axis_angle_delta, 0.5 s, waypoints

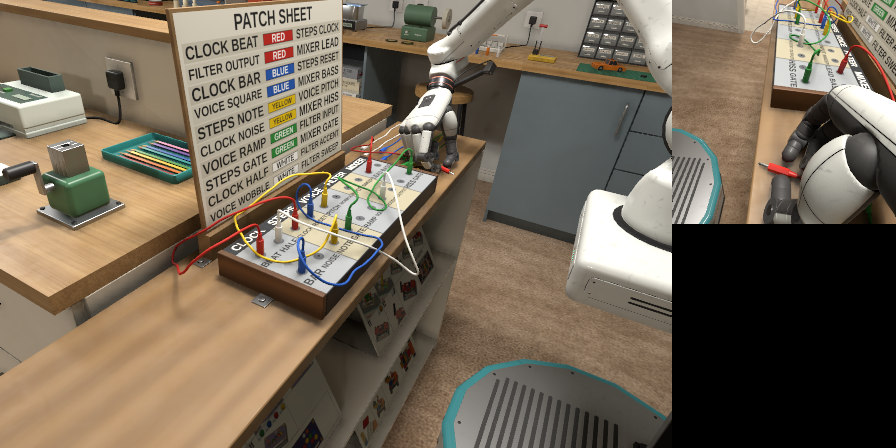R 486 -147 0, -39 12 -91, 28 96 0, 8, tips 24 46 155, 25 88 157, 9 61 106, -14 57 94, -30 56 84. Base. Camera 245 830 421, 40 -76 -51, -87 -50 6

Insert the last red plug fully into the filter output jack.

position: 0.0 0.0 -0.5; rotation: 0.26 0.57 -0.78 0.8; gripper: 0.4; thumb: 0.0 0.3 0.1; index: 0.0 -0.3 0.0; middle: 0.0 0.0 0.0; little: 0.0 0.0 0.0
base: 0.0 0.0 0.0
